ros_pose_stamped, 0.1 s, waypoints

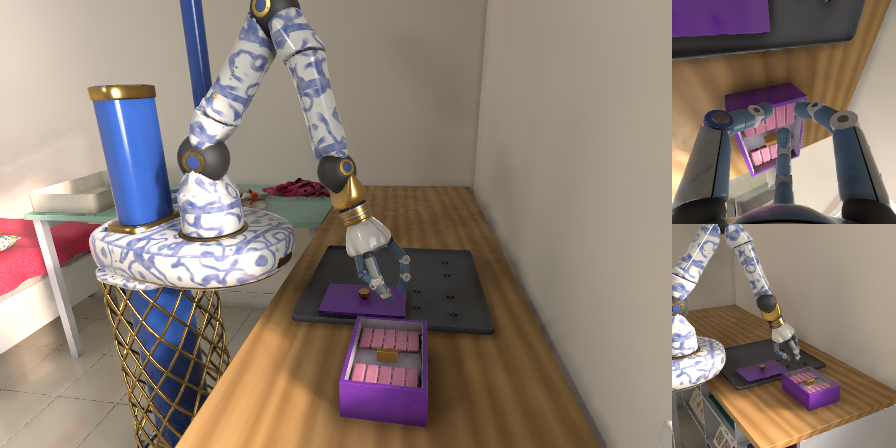R 496 -4 124, 42 1 -91, 87 -30 40, 30, tips 0 -23 146, 19 11 146, -20 11 146. Base. Camera 727 -693 509, -42 85 -32, 90 44 -4
pose: {position: {x: 0.4965, y: -0.0045, z: 0.1244}, orientation: {x: 0.786, y: 0.579, z: 0.176, w: 0.124}}
gripper: {position: 0.0296}
thumb: {thumb_x: 0.0000, thumb_y: -0.0231, thumb_z: 0.1460}
index: {index_x: 0.0193, index_y: 0.0110, index_z: 0.1464}
middle: {middle_x: -0.0202, middle_y: 0.0113, middle_z: 0.1463}
base: {forward: 0.0000, left: 0.0000, turn_left: 0.000}

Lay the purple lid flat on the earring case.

pose: {position: {x: 0.4877, y: 0.0197, z: 0.1240}, orientation: {x: 0.701, y: 0.684, z: 0.158, w: 0.121}}
gripper: {position: 0.0295}
index: {index_x: 0.0194, index_y: 0.0108, index_z: 0.1459}
middle: {middle_x: -0.0198, middle_y: 0.0121, middle_z: 0.1461}
base: {forward: 0.0005, left: 0.0007, turn_left: 0.000}
